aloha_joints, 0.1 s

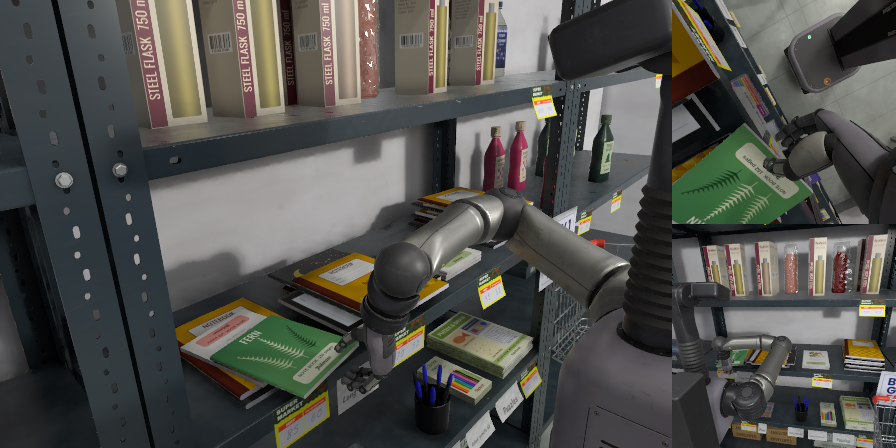R joints 109 19 92 117 89 88 88, 411 75 34, 83 16 -53, -52 -10 -85, 27, tips 12 19 104, 18 59 105, 3 59 106, -11 60 102. Torso joints 594. Base. Camera -21 500 459, 68 -66 -32, -70 -71 -5
[1.894, 0.337, 1.608, 2.050, 1.545, 1.539, 1.537, 0.34, 0.012, 0.019, 0.104, 0.018, 0.059, 0.105, 0.003, 0.059, 0.106, -0.011, 0.060, 0.102, 0.594, 0.000, 0.000, 0.000]

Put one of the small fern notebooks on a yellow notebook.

[1.889, 0.338, 1.600, 2.021, 1.534, 1.532, 1.503, 0.34, 0.012, 0.019, 0.104, 0.018, 0.059, 0.105, 0.003, 0.060, 0.106, -0.011, 0.060, 0.103, 0.594, 0.000, 0.000, 0.000]
